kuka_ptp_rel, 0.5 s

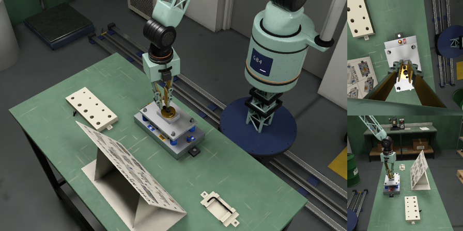R joints 3 38 109 0 34 108, 756 -35 153, -1 0 -100, -94 34 1, 18. Torso joints 167. Base. Camera 1390 741 1198, -44 -50 -75, -74 67 -1

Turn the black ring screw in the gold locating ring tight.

PTP_REL {A1 -0.13, A2 0.45, A3 -1.13, A4 -0.23, A5 0.58, A6 -43.49}
